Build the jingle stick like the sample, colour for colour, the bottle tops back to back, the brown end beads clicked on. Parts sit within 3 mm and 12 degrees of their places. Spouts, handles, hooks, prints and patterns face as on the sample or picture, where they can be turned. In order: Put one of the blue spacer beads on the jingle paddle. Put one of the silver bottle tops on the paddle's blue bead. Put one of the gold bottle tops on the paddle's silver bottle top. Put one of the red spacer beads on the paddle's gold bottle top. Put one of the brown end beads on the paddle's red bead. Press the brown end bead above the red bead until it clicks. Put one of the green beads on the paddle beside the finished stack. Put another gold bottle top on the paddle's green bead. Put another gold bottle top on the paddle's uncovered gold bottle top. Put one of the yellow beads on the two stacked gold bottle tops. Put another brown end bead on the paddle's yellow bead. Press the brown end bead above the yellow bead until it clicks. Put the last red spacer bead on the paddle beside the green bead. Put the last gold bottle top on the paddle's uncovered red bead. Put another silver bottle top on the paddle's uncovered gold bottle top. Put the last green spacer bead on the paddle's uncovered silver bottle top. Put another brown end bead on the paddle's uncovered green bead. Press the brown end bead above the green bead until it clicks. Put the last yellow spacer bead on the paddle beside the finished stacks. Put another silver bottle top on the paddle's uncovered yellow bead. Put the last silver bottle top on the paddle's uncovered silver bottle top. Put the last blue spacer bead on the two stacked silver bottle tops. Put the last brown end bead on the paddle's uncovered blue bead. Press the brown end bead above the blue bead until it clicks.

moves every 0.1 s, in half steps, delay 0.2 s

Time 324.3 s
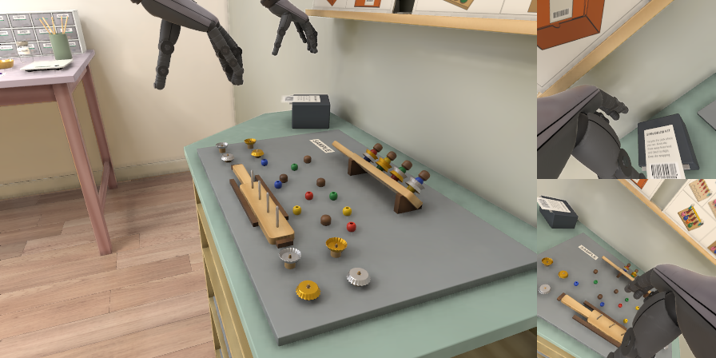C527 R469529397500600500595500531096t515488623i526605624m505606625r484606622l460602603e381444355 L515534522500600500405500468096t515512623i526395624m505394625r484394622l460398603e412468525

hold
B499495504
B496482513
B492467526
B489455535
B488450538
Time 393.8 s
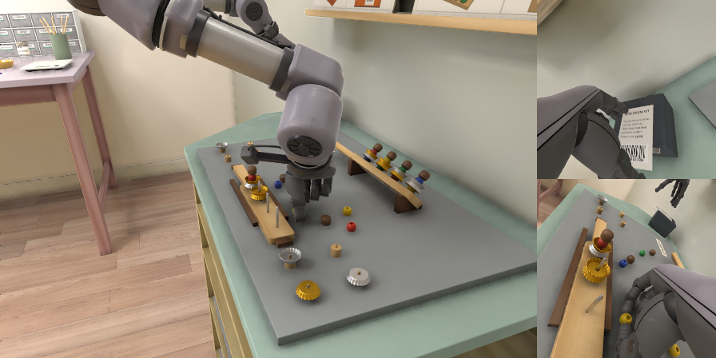C527 R509585385500600500512500599004t515531609i522556611m505543574r489540566l473537559e446490374 L512555516500600500410500456096t515512623i526395624m505394625r484394622l460398603e409489505

hold
R500496500t501505498i500496498m500500497r500500497l500500497
R500494500i500496498m500500497r500500497
R500488497m500500497l500500498
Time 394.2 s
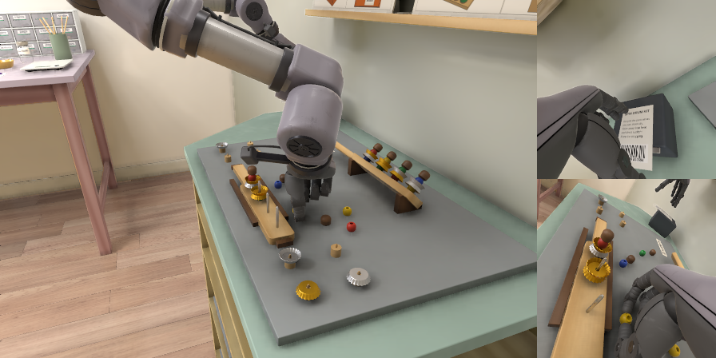C527 R509585385500600500512500599003t515531608i522556609m505543572r489540563l473537557e446490374 L512555516500600500410500456096t515512623i526395624m505394625r484394622l460398603e409489505

R502480499m500500497r500500497l500500498
R497464500500506500500
R491454502500514500500m500500497r500501498l500501498
R480456504500524500500
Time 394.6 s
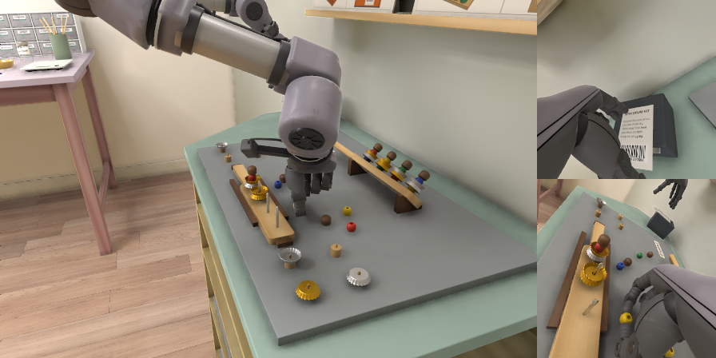C527 R509581384500600500512500599003t515532608i522556609m505543568r489540560l473538555e443490372 L512555516500600500410500456096t515512623i526395624m505394625r484394622l460398603e409489505

R475464508500530500500
R472476511502534499500m500501498r500501499l500501499
R475486511502536499500
R475492511502536499500
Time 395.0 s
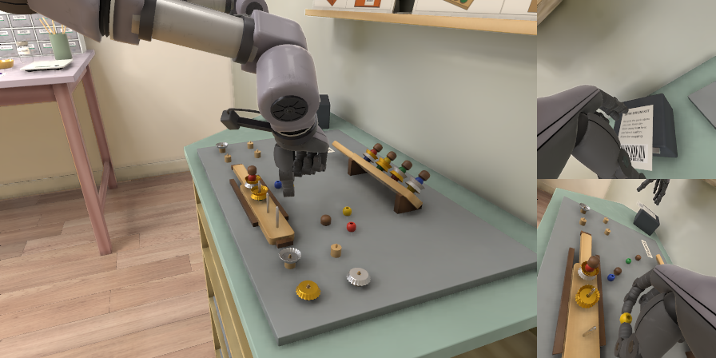C527 R505573386500600499529501596003t515532608i522556609m505543565r488541558l473538553e431488359 L512556516500600500410500456096t515512623i526395624m505394625r484394622l460398603e409489505

R475494511502536499500
R474496510500534500500
R474498510501534502500
R474498510502534499500
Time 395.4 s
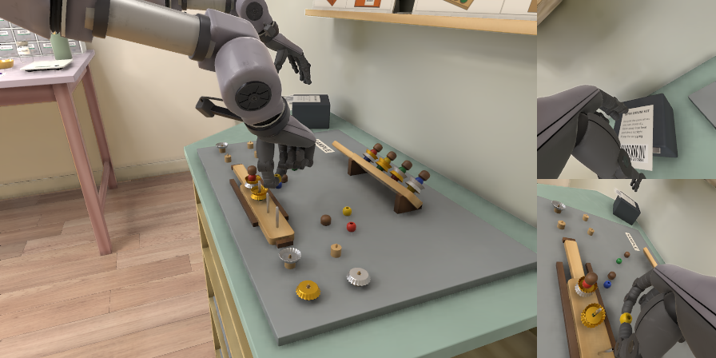C527 R500571388500600499552500585003t515532608i522556609m505544564r488542558l472539553e419487352 L512555516500600500410500456096t515512623i526395624m505394625r484394622l460398603e409489505

R474498510502536499500
R474502510500534500500
R479504510500528500500
R490502506500516500500
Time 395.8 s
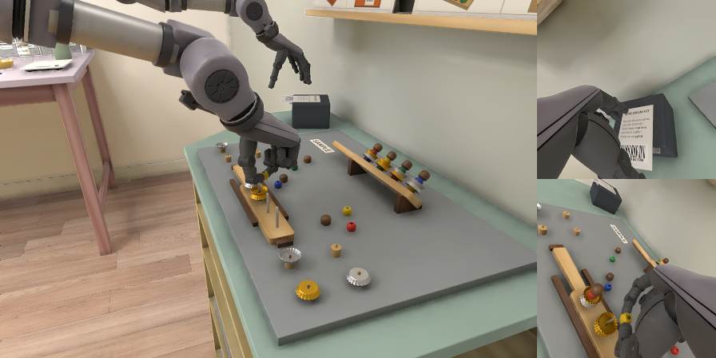C527 R494571390500600500572500570003t515532608i522556609m505544564r488542558l472539553e409487351 L512556516500600500410500456096t515512623i526395624m505394625r484394622l460398603e409489505

hold
R502500499
hold
hold
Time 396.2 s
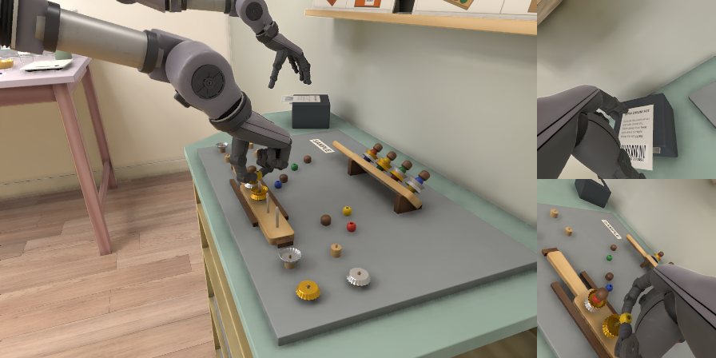C527 R493571391500600500578500562003t515532608i522556609m505544564r488542558l472539553e404489352 L512555516500600500410500456096t515512623i526395624m505394625r484394622l460398603e409489505

hold
R500502500500502500500
R501506502
R504508502
R506508500
R502508499
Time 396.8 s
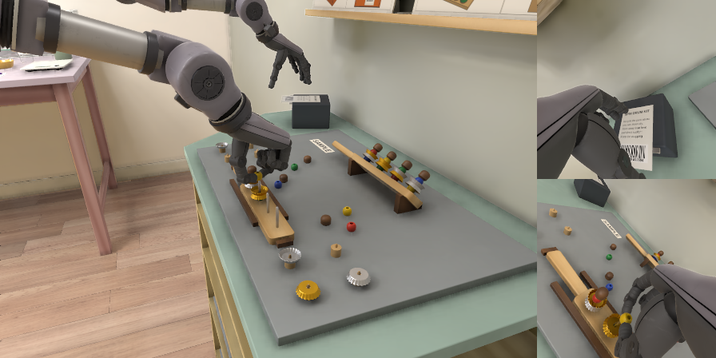C527 R492572391500600500579500562003t515532608i522556609m505544564r488542558l472539553e404490353 L512556516500600500410500456096t515512623i526395624m505394625r484394622l460398603e409489505

R499510498
R498516501
R498520501
hold
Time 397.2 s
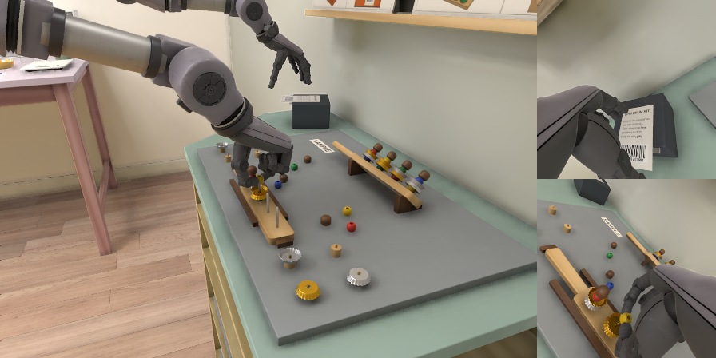C527 R493574391500600500579500562003t515532608i522556609m505544564r488542558l472539553e404491354 L512556516500600500410500456096t515512623i526395624m505394625r484394622l460398603e409489505

hold
hold
R500502500
Rt500503499i500497499
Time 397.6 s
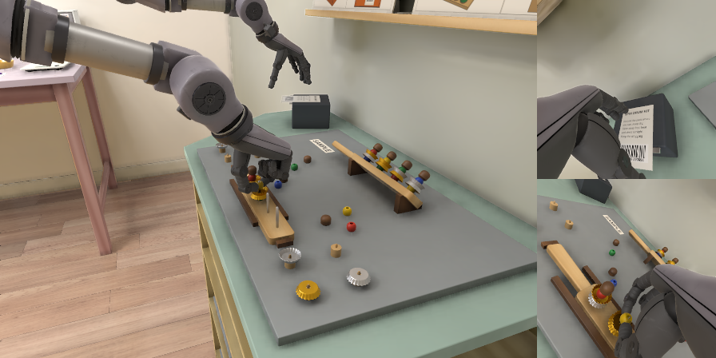C527 R493576391500600500579500562003t515532608i522556609m505544564r488542558l472539553e404492356 L512555516500600500410500456096t515512623i526395624m505394625r484394622l460398603e409489505

R500502500t500501500i500499500
Rt500499500i500501500
hold
Rt500499500
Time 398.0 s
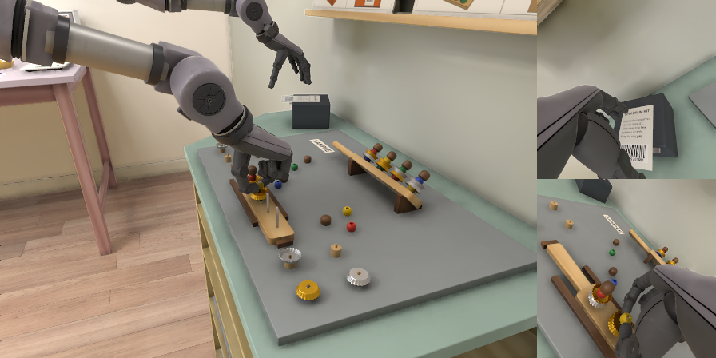C527 R493576391500600500579500562004t515532608i522556610m505544564r488542558l472539553e404492356 L512555516500600500410500456096t515512623i526395624m505394625r484394622l460398603e409489505

Rt500499500i500501500
Rt500497500i500503500
R500492500t501493500i501510499m500499503r500499502l500499502
R503480497500502500500i501510500m500500506r500499505l500499504
